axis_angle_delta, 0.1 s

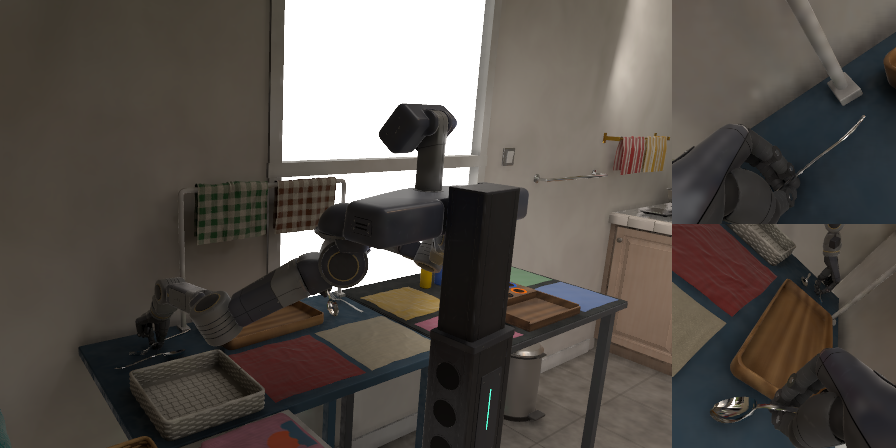R 584 -192 77, 2 7 -100, 8 99 7, 0, tips 14 44 123, 22 51 126, 4 51 125, -12 46 122, -28 58 109. L 669 369 13, 4 0 -100, -100 -2 -4, 0, tips 15 -43 122, 23 -51 124, 6 -52 123, -10 -40 60, -21 -40 54. Base. Camera -714 974 706, 72 -66 -22, -67 -74 4

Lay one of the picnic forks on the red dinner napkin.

right position: 0.0 0.0 0.0; thumb: 0.1 0.5 -0.2; index: -0.1 -0.6 -0.2; middle: 0.0 0.0 0.0; ring: 0.0 0.0 0.0; little: 0.0 0.1 0.0
left position: 0.0 0.0 -0.2; rotation: -0.03 0.98 -0.19 0.1; thumb: 0.1 -0.6 -0.2; index: -0.1 0.2 -0.1; middle: 0.1 0.1 0.0; ring: 0.0 -0.1 -0.3; little: 0.0 0.0 -0.2
